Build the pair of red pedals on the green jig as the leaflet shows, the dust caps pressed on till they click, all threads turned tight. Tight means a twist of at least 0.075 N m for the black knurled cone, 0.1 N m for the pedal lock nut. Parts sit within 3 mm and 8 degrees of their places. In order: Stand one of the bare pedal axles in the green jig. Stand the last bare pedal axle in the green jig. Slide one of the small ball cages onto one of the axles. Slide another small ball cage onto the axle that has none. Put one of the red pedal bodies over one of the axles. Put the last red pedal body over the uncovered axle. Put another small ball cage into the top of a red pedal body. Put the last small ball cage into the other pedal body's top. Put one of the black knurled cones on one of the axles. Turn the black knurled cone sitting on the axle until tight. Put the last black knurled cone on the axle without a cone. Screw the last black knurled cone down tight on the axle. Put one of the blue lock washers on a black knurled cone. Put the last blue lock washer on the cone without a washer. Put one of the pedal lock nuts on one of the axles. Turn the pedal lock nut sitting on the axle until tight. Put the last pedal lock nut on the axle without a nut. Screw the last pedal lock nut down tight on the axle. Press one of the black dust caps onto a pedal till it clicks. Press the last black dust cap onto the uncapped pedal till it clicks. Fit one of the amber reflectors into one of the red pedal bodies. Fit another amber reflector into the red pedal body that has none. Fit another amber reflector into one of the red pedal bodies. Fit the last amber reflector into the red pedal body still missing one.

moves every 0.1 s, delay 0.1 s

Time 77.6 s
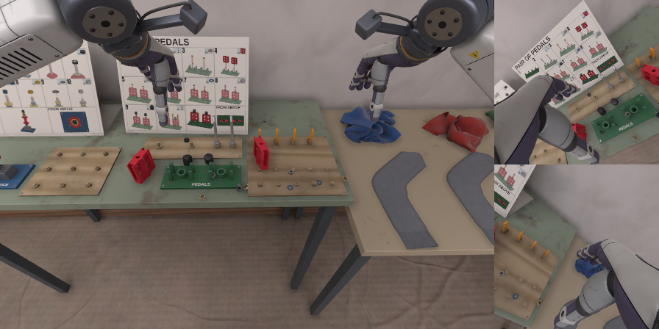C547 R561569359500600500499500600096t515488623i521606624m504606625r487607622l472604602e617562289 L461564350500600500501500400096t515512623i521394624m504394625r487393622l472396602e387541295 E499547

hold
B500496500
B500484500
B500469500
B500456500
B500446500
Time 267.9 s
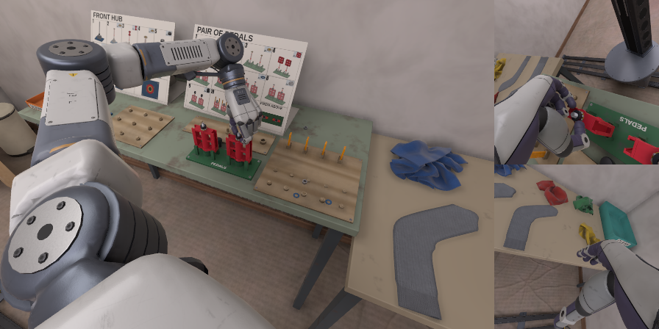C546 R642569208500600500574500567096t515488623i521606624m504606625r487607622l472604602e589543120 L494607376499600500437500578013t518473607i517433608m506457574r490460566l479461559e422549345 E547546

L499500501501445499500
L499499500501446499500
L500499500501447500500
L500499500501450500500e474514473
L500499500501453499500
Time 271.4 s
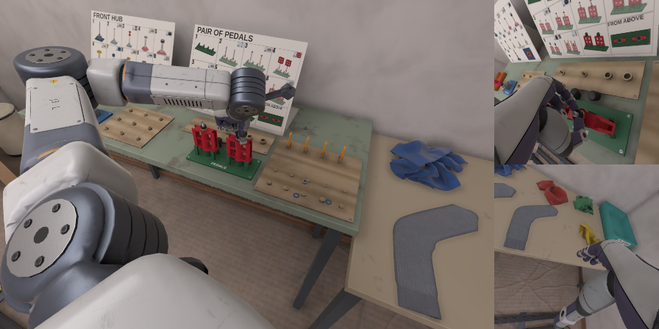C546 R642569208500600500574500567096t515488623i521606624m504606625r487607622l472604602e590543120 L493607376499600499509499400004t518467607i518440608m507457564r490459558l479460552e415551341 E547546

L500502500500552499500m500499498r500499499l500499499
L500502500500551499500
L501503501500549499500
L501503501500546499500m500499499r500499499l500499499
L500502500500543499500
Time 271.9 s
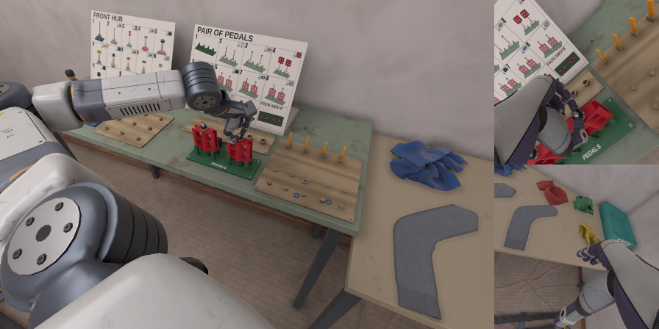C546 R642569208500600500574500567096t515488623i521606624m504606625r487607622l472604602e590543120 L493607377499600500434499425004t518467607i518440608m507455563r490458557l478459551e400557328 E547546

L500502501500543500500
L501503501499543500500
L501503500499543499500
L501502500499545499500
L501503500499547500500
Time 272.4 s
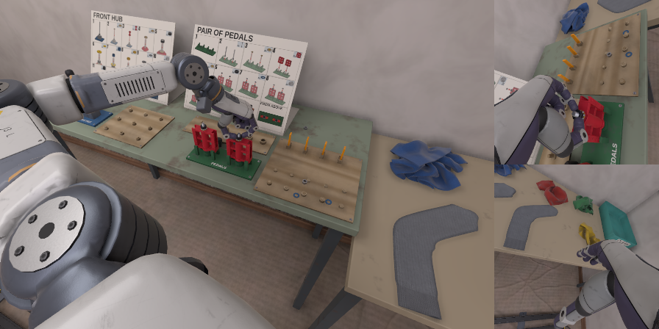C546 R642569208500600500574500567096t515488623i521606624m504606625r487607622l472604602e590543120 L494607377500600501400500503005t518467607i518440608m507455562r490458556l478458551e403555331 E547546

L501503499499550500500
L501502499499552500500
L501502499499553500500e540486529
L500502499499554500500
L500502499499553501500e544487524
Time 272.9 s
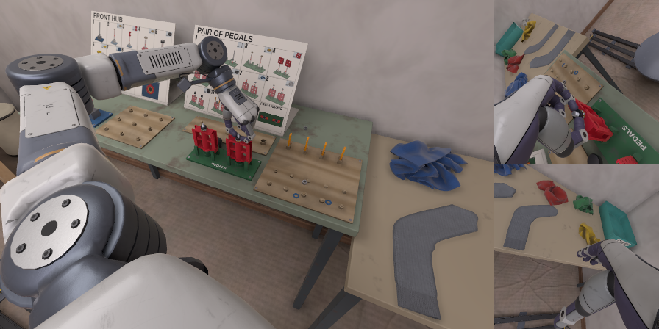C546 R642570208500600500574500567096t515488623i521606624m504606625r487607622l472604602e589543119 L494608376501600501443500582005t521467607i518440608m507455562r490458556l478458551e421550345 E547546

L500502498499546501500
L500502499499530501500
L499502499499516501500
hold
hold
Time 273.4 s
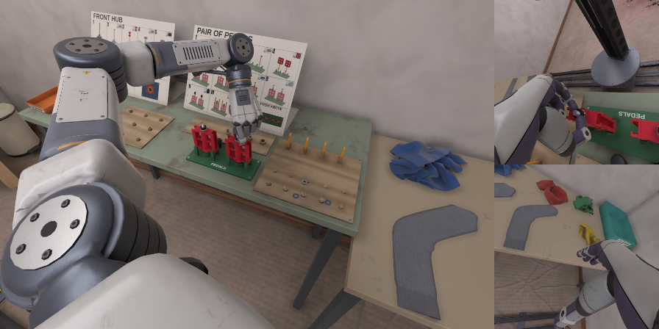C546 R642570208500600500574500567096t515488623i521606624m504606625r487607622l472604602e589543119 L494608376500600500479500598005t523467607i518440608m507455562r490458556l478458551e432548350 E547546

Lt497476484r500499500
hold
L499502500500506500500
L498502499500519500500e514494505
L498502499499523500500
L499502500499515501500
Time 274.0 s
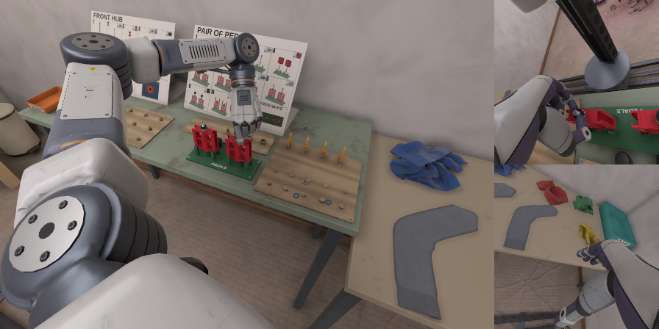C546 R642569208500600500574500567096t515488623i521606624m504606625r487607622l472604602e589543120 L494607376500600500499500600004t523467607i518440608m507455562r490457556l478458551e436545352 E547546

L499502500t495476484i506524481
hold
hold
L499502500500514500500
L499502499500525500500
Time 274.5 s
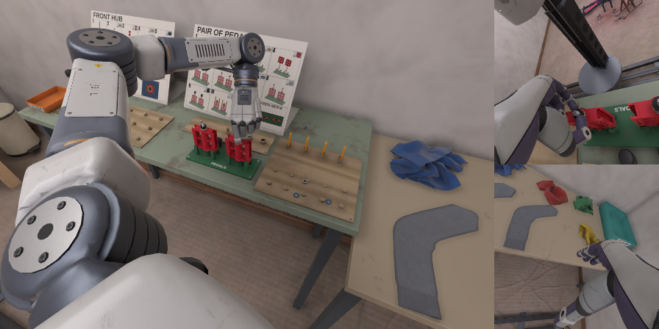C546 R642569208500600500574500567096t515488623i521606624m504606625r487607622l472604602e590543120 L494607376500600500510500600005t524467607i518440608m507455562r490457556l478458551e438545352 E547546

L499502499500520500500
L500502500
L500502500499502501500
Lt494476484i506525480
hold
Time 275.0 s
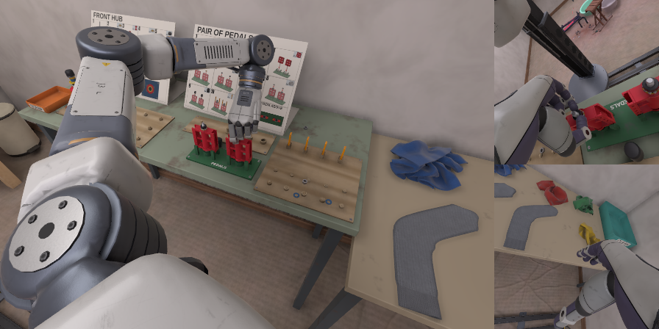C546 R642569208500600500574500567096t515488623i521606624m504606625r487607622l472604602e590543120 L494607376500600500527500596004t524467607i518440608m507455562r490457556l478458551e441545353 E547546

Lt497481489i504520486
Lt497493497i501508496
Lt500501500i500499500
Lt500503500i499497500
Lt500506501i499494500
Lt497507500i499492499m500501505r500502503l500502504
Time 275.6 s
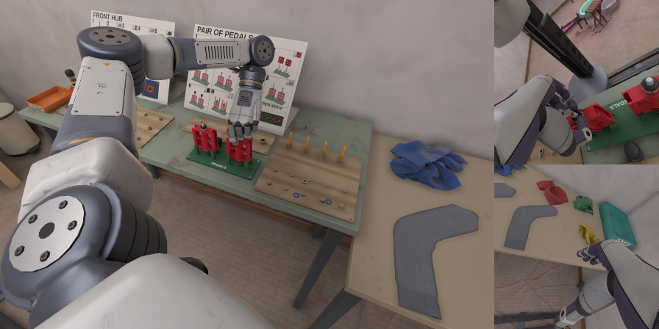C546 R642569208500600500574500567096t515488623i521606624m504606625r487607622l472604602e590543120 L494607375500600500527500596011t524471607i518436608m507455562r490457556l478458551e441545353 E547546

Lt495504500i499495500m500502507r500503504l500501503
Lt495500499m500501508r500501505l501502506
Li500501500m500500506r500501503l501500503
Lt498499500m500500505l500500503
Lr500500502l500500502
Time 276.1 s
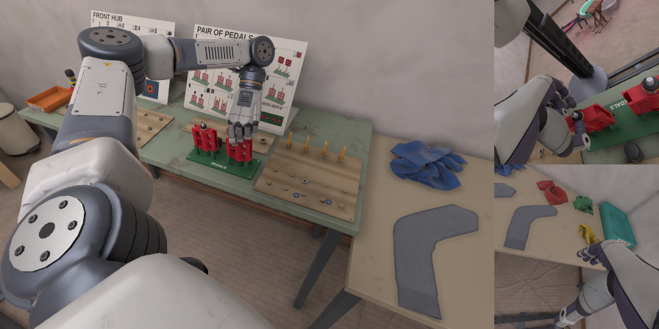C546 R642569208500600500574500567096t515488623i521606624m504606625r487607622l472604602e590543120 L494607375500600500527500596013t518473606i517433608m507456572r490460562l478460557e441545353 E547546

Lr500500502
hold
L500498500r500500502l500500501
L500488500r500500502
L501479499t500501500i500499500
L506480496r500500502l501501501
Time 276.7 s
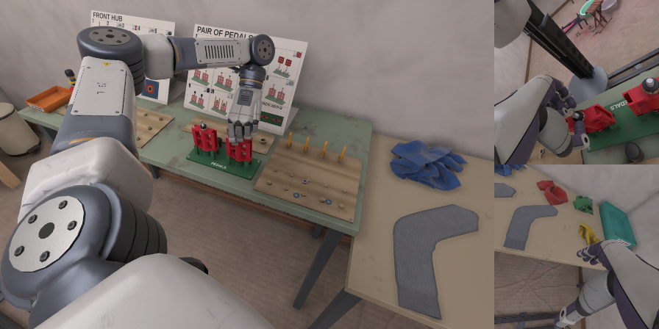C546 R642569208500600500574500567096t515488623i521606624m504606625r487607622l472604602e590543119 L494603375500600500527501596013t518473607i517433608m507457574r490460565l478460559e441544353 E547546

L513487491500498500500
L525497481500495500500
L536507474500493500500e513497503
L540517471500493500500e517499504
L539525472500493500500e521503505
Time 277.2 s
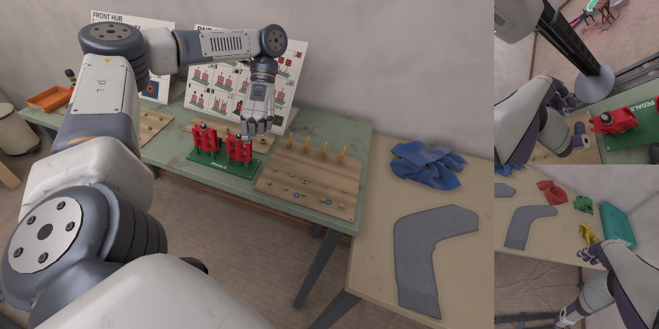C546 R642569208500600500574500567096t515488623i521606624m504606625r487607622l472604602e590543120 L508603365499600500519500598014t518474607i517433608m507457574r490460566l479461560e446543354 E547546

L536530473500493500500e522506505
L536531473500493499500e521507504
L536530473500493499500e524509504
L535530474500493499500e524509503
L530525478500495499500
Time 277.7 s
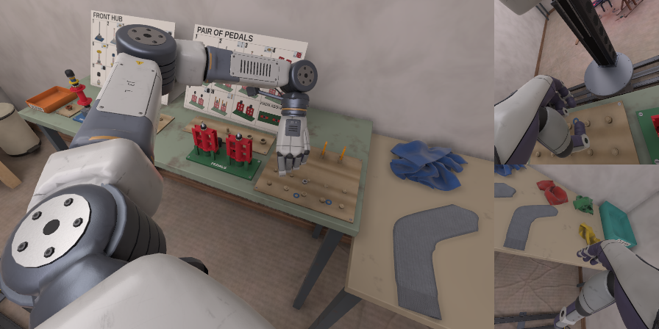C546 R642569208500600500574500567096t515488623i521606624m504606625r487607622l472604602e590543120 L525617352499600500508500600014t518474607i517433608m507457574r490460566l479461560e459546356 E547546

L523519483500496499500
L512510491
L504503497
hold
hold
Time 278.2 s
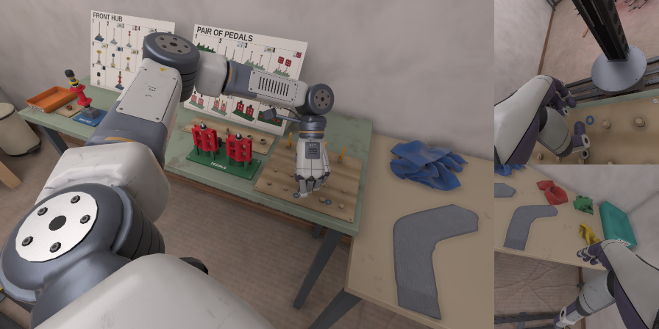C546 R642569208500600500574500567096t515488623i521606624m504606625r487607622l472604602e590543120 L533624346500600500503500600014t518474607i517433608m507457574r490460566l479461560e464549356 E547546

L499510500
L499520500
L500523500
L500519500
L500514500
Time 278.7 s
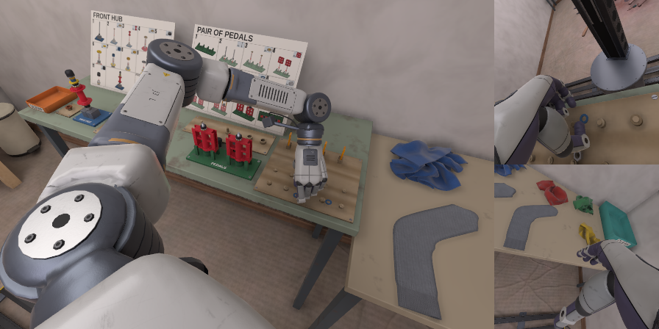C546 R642569208500600500574500567096t515488623i521606624m504606625r487607622l472604602e589543119 L533631346500600500503500600014t518474607i517433608m507457574r490460566l479461560e465553356 E547546

L500510500e503502500
Le502498500
hold
hold
Lt500495500i500504501
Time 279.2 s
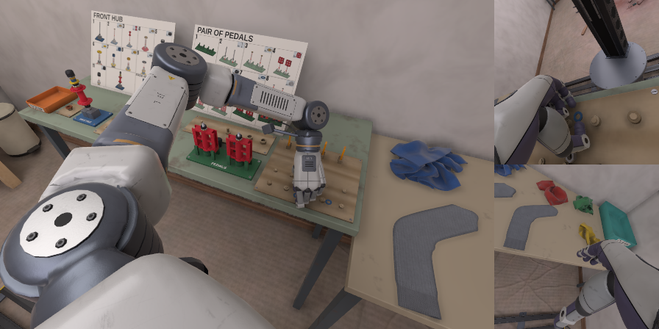C546 R642569208500600500574500567096t515488623i521606624m504606625r487607622l472604602e590543120 L533634346500600500503500600014t518474607i517433607m507457574r490460566l479461560e466553357 E547546

hold
Li500504501
Li501505501
Lt500498500
Li501505500
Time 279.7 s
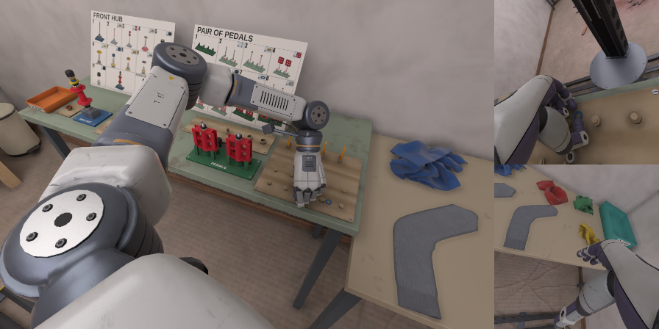C546 R642569208500600500574500567096t515488623i521606624m504606625r487607622l472604602e590543120 L533634346500600500503500600005t518468607i518439608m507457574r490460566l479461560e466553357 E547546

Lt500497500i500505500
Lt500498500i500502500
Lt500499499i500502499r500500499l500500499
Lt501497498i501503498m500500497r500500497l500500497
hold
Li501505499m500500497r500500497l501500497
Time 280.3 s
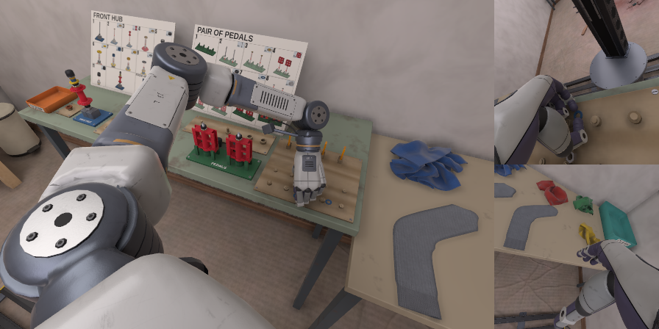C546 R642569208500600500574500567096t515488623i521606624m504606625r487607622l472604602e589543120 L533634346500600500503500600004t518467606i519440607m507457571r490460564l479461557e466553357 E547546

Lt500496498m500500497r500500497l501499497
hold
Lm500500497r500500497l500500498
Lm500500497r499500497l500500498
L496496503500499500500
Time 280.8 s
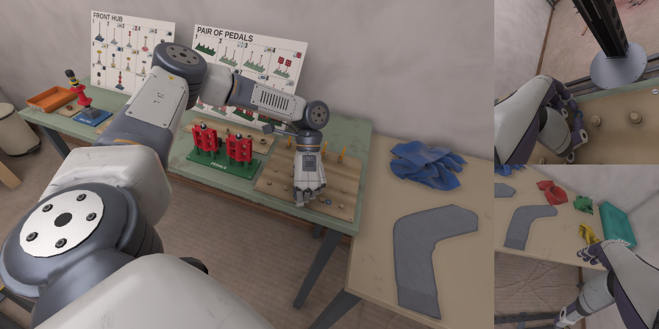C546 R642569208500600500574500567096t515488623i521606624m504606625r487607622l472604602e590543120 L533634346500600500503500600004t518467607i519441608m507457567r490460560l479460554e466553357 E547546

L493488506500498500500m500499498r500499498l500499499
L485477512500497500500
L477470517500495500500
L472467521500494500500i500505497m500500499r499499499l500499499
L471466522500493500500e468486495
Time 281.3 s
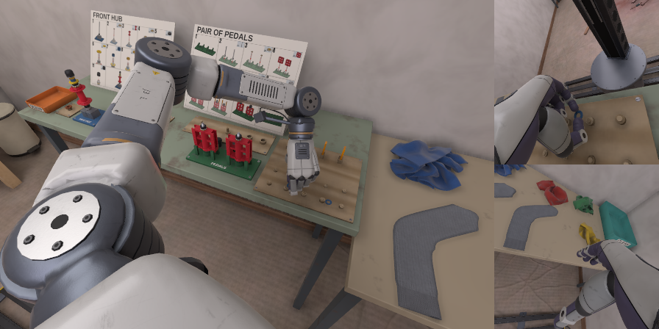C546 R642569208500600500574500567096t515488623i521606624m504606625r487607622l472604602e589543120 L526624352500600500497500600004t518467607i519441609m507456565r490459558l479459553e454549356 E547546

L470465523500493501500
L470464523499493501500
L470465523499493501500
L470468523500493500500
L467474526500493500500
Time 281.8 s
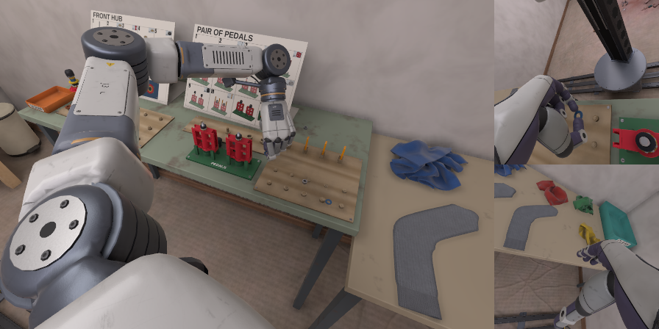C546 R642569208500600500574500567096t515488623i521606624m504606625r487607622l472604602e590543120 L508603365500600500483501598004t518467607i518441608m507456565r490458557l478459552e438545352 E547546

L465480527500493501500e479498492
L469489523500493501500t500497498r500499500e485497494
L476495519500494501500i501505497e487500494
L487499510t500498499i501504498m500500501l500500501
Li501503498m500500502r500500502l501501502
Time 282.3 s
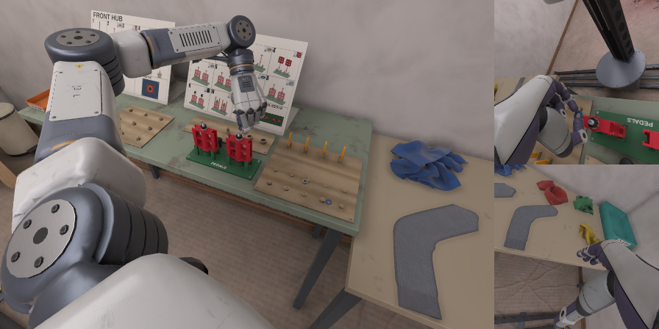C546 R642569208500600500574500567096t515488623i521606624m504606625r487607622l472604602e590543120 L495598376500600499472501596004t518467607i518441608m507456565r490458557l478459552e431545349 E547546

Lr500501502
Lm500500502r500501502
L500500500l500500501
hold
L500504501
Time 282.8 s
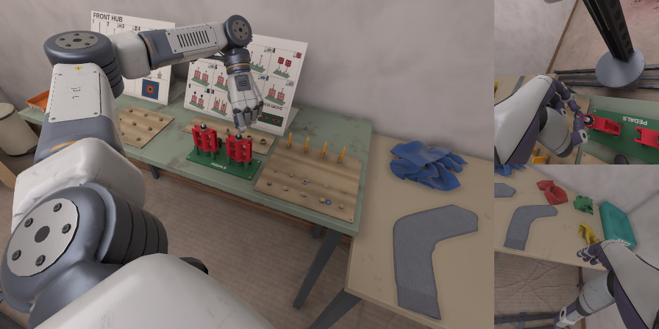C546 R642570208500600500574500567096t515488623i521606624m504606625r487607622l472604602e589543120 L494598376500600499472500596004t518468607i519441608m507456567r490459560l478460554e431545349 E547546

L500511501
L500514500501500500500
L500512500
L500508500
L500506500
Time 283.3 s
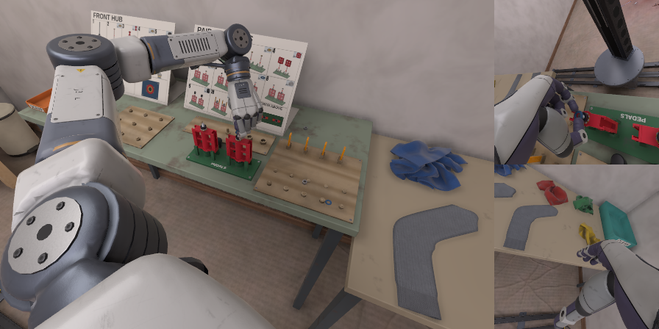C546 R642570208500600500574500567096t515488623i521606624m504606625r487607622l472604602e589543120 L494604376500600500472500596004t518468607i519441608m507456567r490459560l478460554e431546350 E547546

L501504500
hold
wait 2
L500501500
L500503500t500499499i500502499
L500503500i500501500
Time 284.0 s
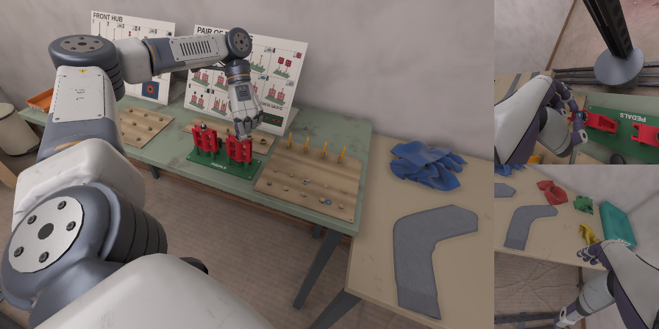C546 R642570208500600500574500567096t515488623i521606624m504606625r487607622l472604602e589543120 L494605376500600500472500596004t518468607i519441608m507456567r490459560l478460554e431547350 E547546

Lt500501500i500499500
Lt500504501i500497500
Lt500506500i500495499
Lt500503500i499494500m500500503r500500502l500500502
Li499496500m500501505l501501503
